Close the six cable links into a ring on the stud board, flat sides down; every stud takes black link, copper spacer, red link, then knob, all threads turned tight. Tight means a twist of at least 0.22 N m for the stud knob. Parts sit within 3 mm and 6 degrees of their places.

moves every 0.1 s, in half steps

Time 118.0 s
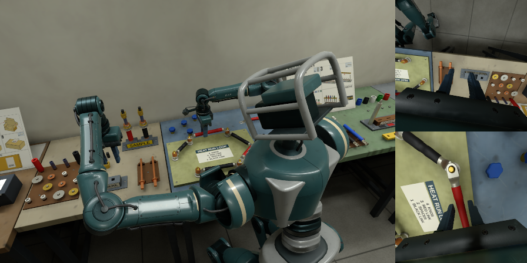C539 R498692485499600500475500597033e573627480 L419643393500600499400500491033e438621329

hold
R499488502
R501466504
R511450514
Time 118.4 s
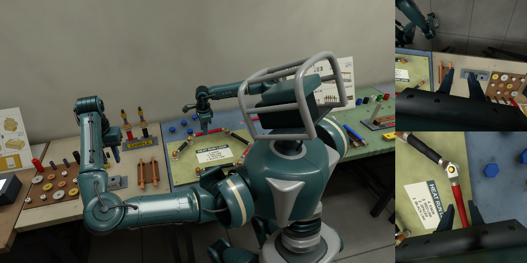C539 R498688486499600500475500597033e573626480 L419643393500600499400500491033e438621329

R531448528
R560466543500502500500
R588494554
R606516563e596500527
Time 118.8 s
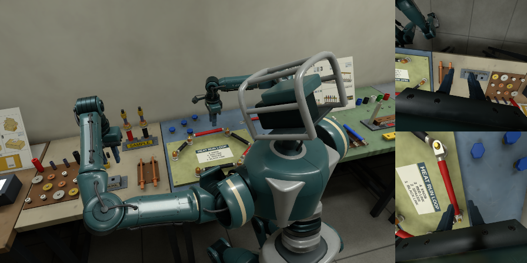C539 R512683495499600500475500597033e585623483 L419643393500600499400500491033e438621329

R613524568500502500500
R612524565500504500500
R614522566
R613524568501502498500
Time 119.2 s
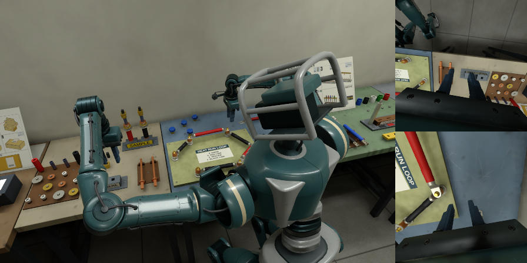C539 R537688510498600500477499597033e607625487 L419643393500600499400500491033e438621329

R613524568
R612524565498502499500e578514492
R612524565498504499500
R601522560
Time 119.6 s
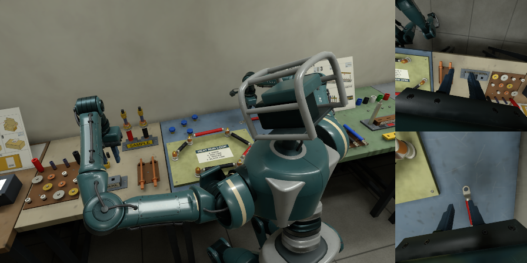C539 R561693524499600500479500598033e624629485 L419643393500600499400500491033e438621329

R584526548
R555526533
R526528516
R508524507
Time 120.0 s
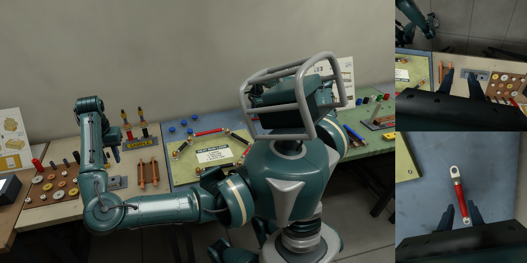C539 R571699530499600500479500598033e631633484 L419643393500600499400500491033e438621329

R501518502
R500510500
R500506500
R500504500
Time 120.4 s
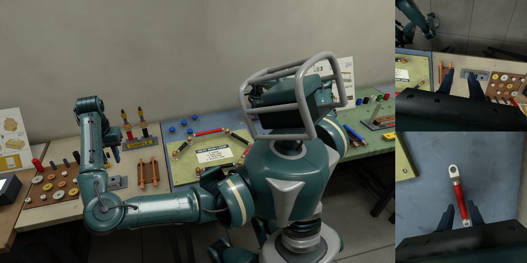C539 R571701530499600500479500598033e631634484 L419643393500600499400500491033e438621329

hold
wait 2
R500502500
R500506500
R500508500
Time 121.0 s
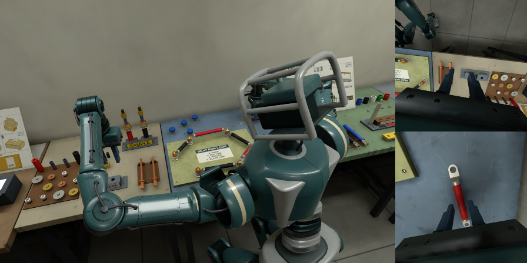C539 R571701530499600500479500598033e630634484 L419643393500600499400500491033e438621329

R500510500
R500510500
R500510500
R500508500
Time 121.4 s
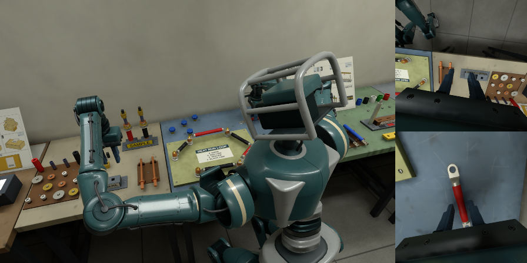C539 R571703530499600500479500598033e630635485 L419643393500600499400500491033e438621329

R500510500
R500510500
R500510500
R500508500
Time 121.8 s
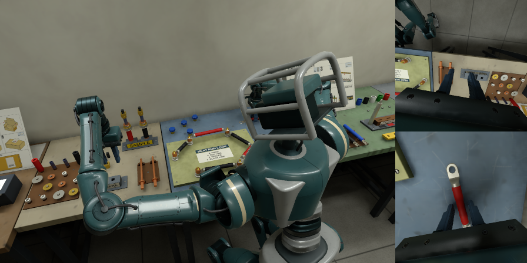C539 R571705530499600500479500598033e630636485 L419643393500600499400500491033e438621329

hold
hold
hold
R500500500500500500476
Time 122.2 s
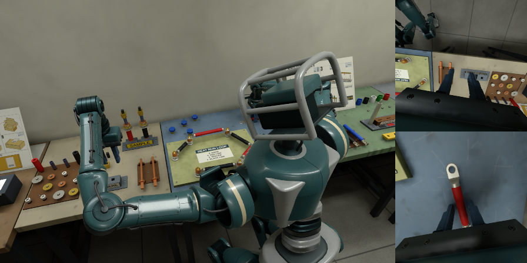C539 R571706530499600500479500598032e630636485 L419643393500600499400500491033e438621329

hold
hold
hold
hold
hold
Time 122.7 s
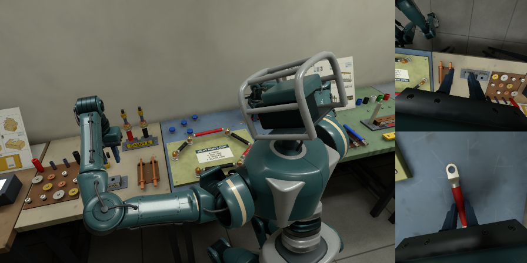C539 R571706530499600500479500598018e630636485 L419643393500600499400500491033e438621329

R501488498
R501466496
R499438489
R492418479e509464490
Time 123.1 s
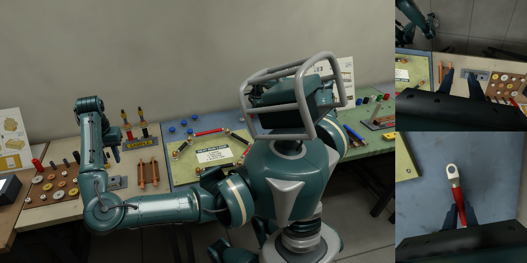C539 R571697528499600500479500598018e631634484 L419643393500600499400500491033e438621329

R474418463500504500500
R450432443500508500500
R428456428500514500500
R413478420500522500500
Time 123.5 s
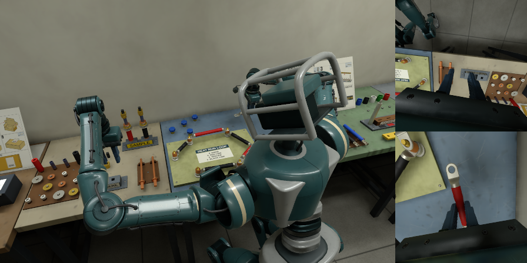C539 R559685516499600501487499599018e629627483 L419643393500600499400500491033e438621329

R406492415498528499500e443476510
R405496413498532499500e433476509
R405496413500536500500e427476505
R405496413500536500500e422478502
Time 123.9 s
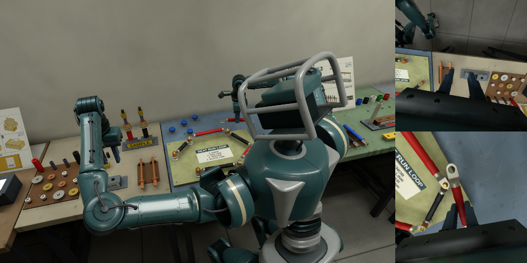C539 R539684497500600500511500599018e615622485 L419643393500600499400500491033e438621329

R405494413500534500500e415478497
R405496413499534502500e410480494
R404496415499536502500e406480486
R405496413499536502500
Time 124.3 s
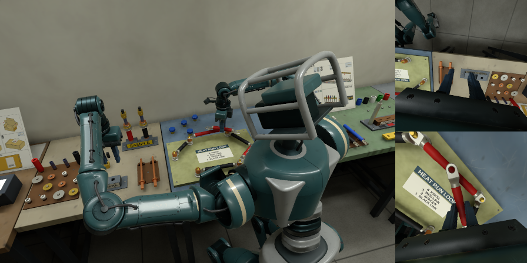C539 R518684478499600499536501593018e596618484 L419643393500600499400500491033e438621329

R405494413500534500500
R405494413500534500500
R404496415500534500500
R404496415499534502500
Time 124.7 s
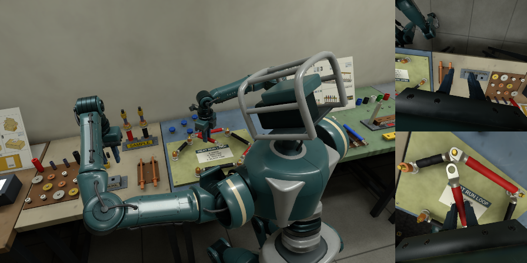C539 R498683460500600499558501582018e574616476 L419643393500600499400500491033e438621329

R406494415499530502500
R406494415499524502500
R418500425502516501500
R438508442502510501500
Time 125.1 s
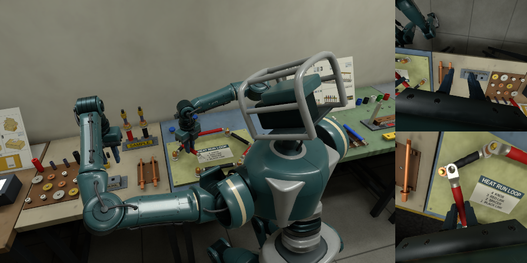C539 R480683443500600499570500571018e554617463 L419643393500600499400500491033e438621329

R459514463
R480520484
R493520496
R500514500
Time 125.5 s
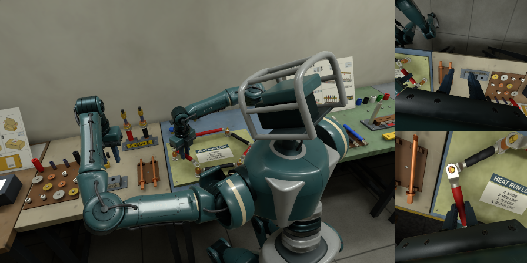C539 R475687439499600499571501571018e548620458 L419643393500600499400500491033e438621329

R500508500
R499506502
hold
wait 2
R500500500
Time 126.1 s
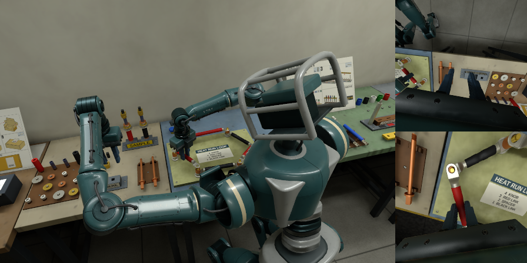C539 R475688439499600499571501571018e548621458 L419643393500600499400500491033e438621329

R500506500
R500510500
R500510500
R502510501
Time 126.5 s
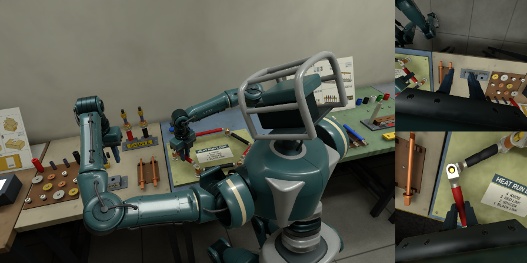C539 R475690439499600499571501571018e548622458 L419643393500600499400500491033e438621329

R502510501
R500510500
R500508500
R500506500
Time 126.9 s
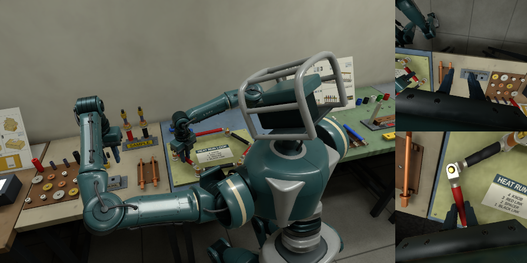C539 R475692439499600499571501571018e548623459 L419643393500600499400500491033e438621329

hold
hold
R500500500
hold
R500500500500500500529
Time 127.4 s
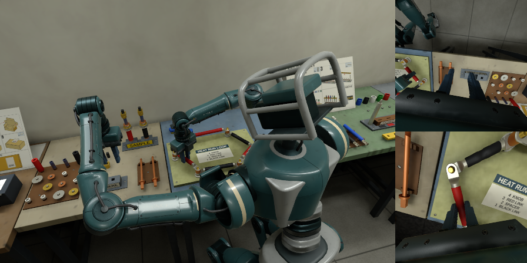C539 R475692439499600499571501571019e548623459 L419643393500600499400500491033e438621329

hold
hold
hold
hold
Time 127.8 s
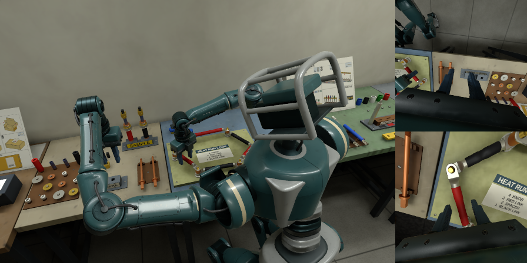C539 R475692439499600499571501571047e548623459 L419643393500600499400500491033e438621329

hold
R499488502
R498466508
R508456523
R526460545500498500500e535470523
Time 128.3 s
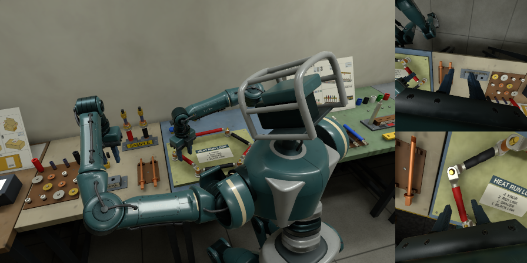C539 R476687441499600500571501571047e549621459 L419643393500600499400500491033e438621329

R551474567500494500500
R572488586500490500500
R586500597500486500500
R591502600500482500500
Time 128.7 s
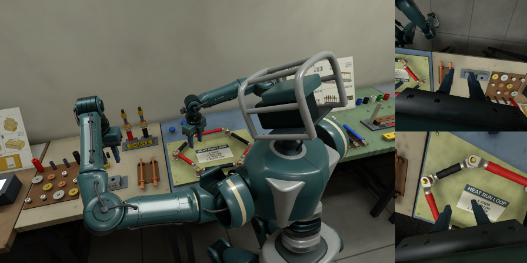C539 R490683459499600500566501575047e564617471 L419643393500600499400500491033e438621329

R590502598501480498500
R590502598501482498500
R589502600501482498500
R589502600500482500500
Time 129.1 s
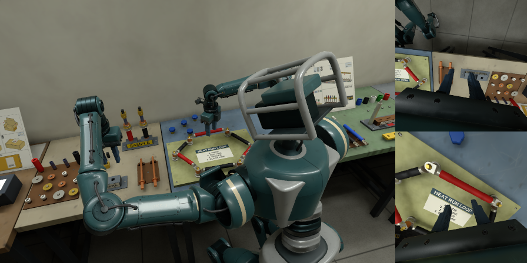C539 R509684480499600500555501584047e584618481 L419643393500600499400500491033e438621329

R589502600500480500500
R588502597501480498500e579510515
R588502597501482498500e572512511
R588502597500484500500e567512508
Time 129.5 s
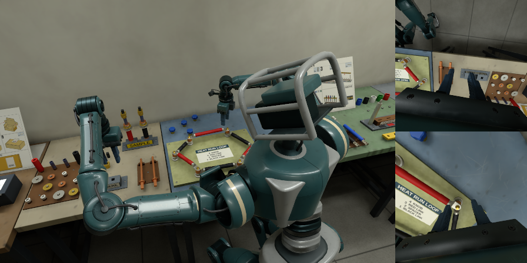C539 R528684501499600500542500591047e602621485 L419643393500600499400500491033e438621329

R581504591500486500500
R570506580
R550518557501496498500
R528534531
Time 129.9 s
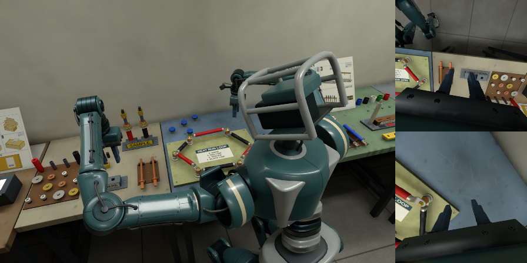C539 R543686518499600500536500593047e612624486 L419643393500600499400500491033e438621329

R511534512
hold
R500502500
hold
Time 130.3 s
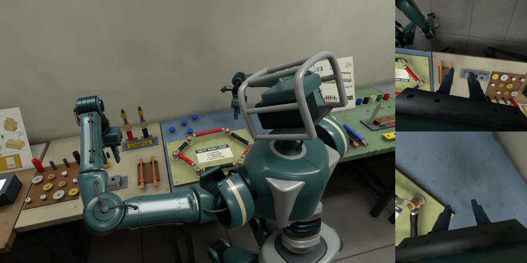C539 R544690520499600500536500593047e612626487 L419643393500600499400500491033e438621329

hold
B501502503
B504507512
R498500499 B508515526
B511523539
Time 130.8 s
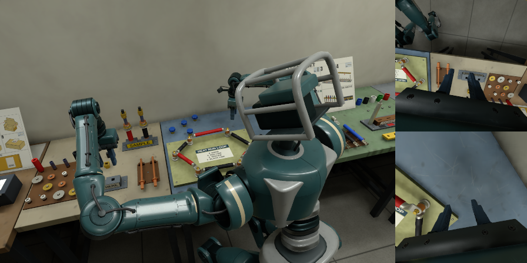C539 R536690519499600500533500595047e605626488 L415643388500600499401500487033e436621324

B514529549
B516532555
B516534558
B516533557
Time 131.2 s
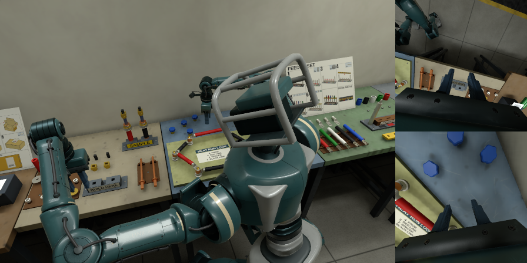C539 R498691511499600500517500598047e572626492 L400643363500600499404500472033e430621303

B515530553
B512525545
B509519533
B506512520
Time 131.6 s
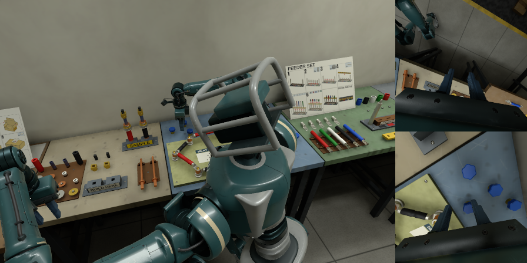C539 R468690499500600500504500600047e543626490 L390643339500600499409500459033e429621284

hold
hold
hold
hold
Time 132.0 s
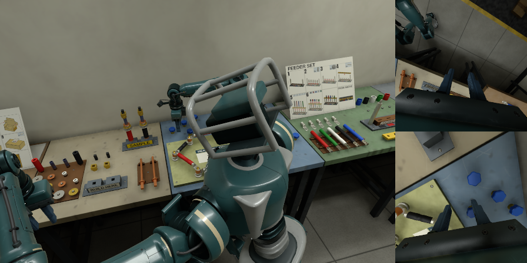C539 R465690498499600500503500600047e540626490 L389643337500600499409500458033e428621282

hold
hold
R485506516
R467512534
